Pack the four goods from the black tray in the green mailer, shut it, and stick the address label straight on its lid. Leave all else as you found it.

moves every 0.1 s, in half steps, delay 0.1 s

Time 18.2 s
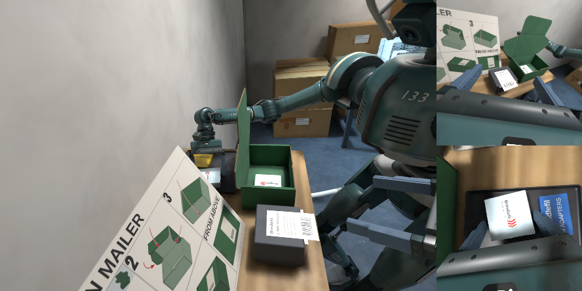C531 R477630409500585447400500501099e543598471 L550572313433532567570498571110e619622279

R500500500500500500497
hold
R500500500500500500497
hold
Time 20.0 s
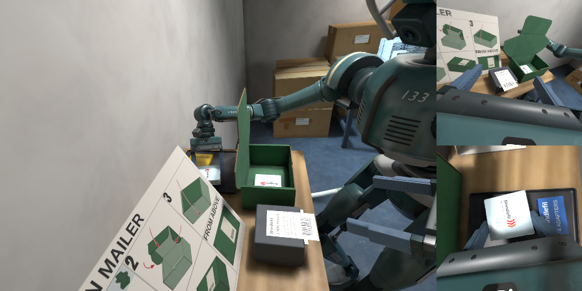C531 R477625409499585447400500501086e543597471 L550572313433532567570498571110e619622279

R533434562496512507497
R543448578496514507497
R548460588496516507497
R548464591496516507497
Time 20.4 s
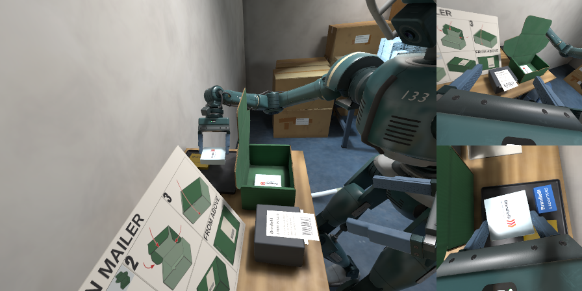C531 R484612423490583445401495510086e550594484 L550572313433532567570498571110e619622279

R548466591499514507497
R548466593503512505497e575466569
R548468593507512501497
R548468593513512498497
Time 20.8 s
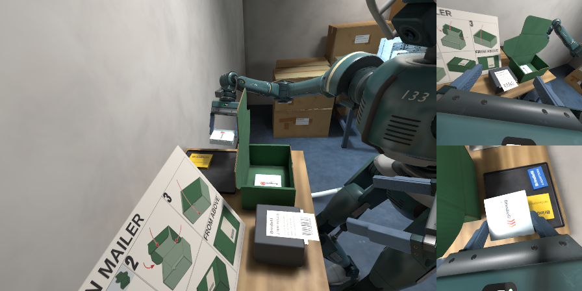C531 R494605443480582447403489520086e565589501 L550572313433531567570498571110e619622279

R551464593517510493497
R556462590522506490497
R567460578525498487500
R580458563526490483500
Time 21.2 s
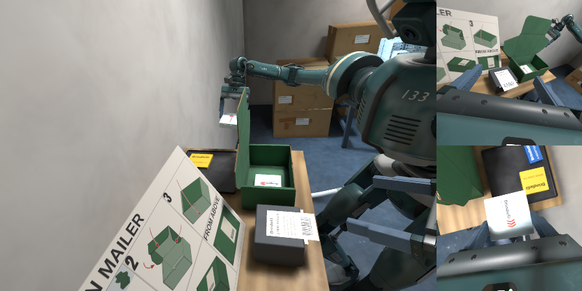C531 R505597462481589459404491525086e579575512 L550572313433531567570498571110e619622279

R594458533519482482500e562374515
R602464502513478482500
R603470471508476485500
R595478448503476487500
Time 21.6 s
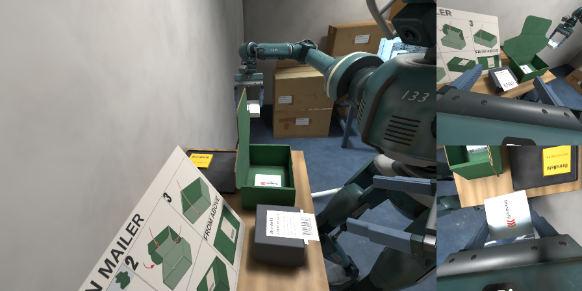C531 R524589467496595470401499512086e592551516 L550572313433531567570498571110e619622279

R583488427501482490500
R570498415499490492500
R551504409498498493500e470506498
R536510409496502496500e470474489
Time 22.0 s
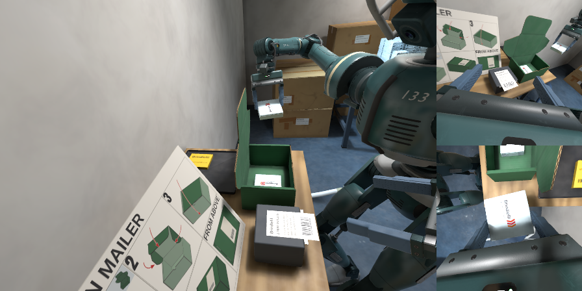C531 R541587452505596471400505501086e596546516 L550572313433532567570498571110e619622279

R520516402494506500500e467438476
R506522393492510503500e457420464
R492528389490512505500e442416451
R479530391488514508500
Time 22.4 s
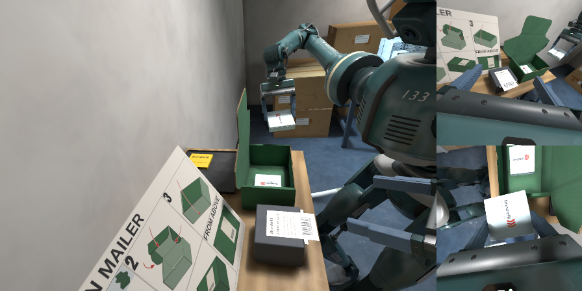C531 R544590432503595468400505506086e588534511 L550572313433532567570498571110e619622279

R469530393484516509500
R460530395478518510500
R451528398475516510500
R446522404474512509497
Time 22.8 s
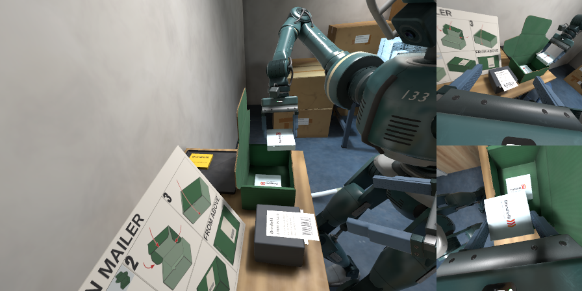C531 R538597410494591459401501516086e574519496 L550572313433532567570498571110e619622279

R453514423479508506497
R464508447486504504497e455504466
R477502472492502503497e475510486
R488500489496502502497
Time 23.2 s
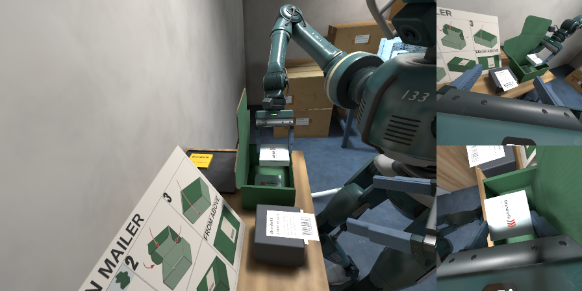C531 R531600396490585449402500520086e562515484 L550572313433532567570498571110e619622279

R496500499499500501497
R499500501500500500497
hold
hold
R496508499500500500497e492510501
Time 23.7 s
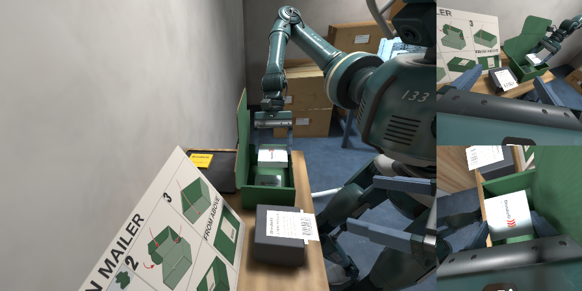C531 R530600395489585448402500521086e560516484 L550572313433532567570498571110e619622279

R489520498e480522501
R481538497e470526495
R479550497e465526488
R484560494e462530482
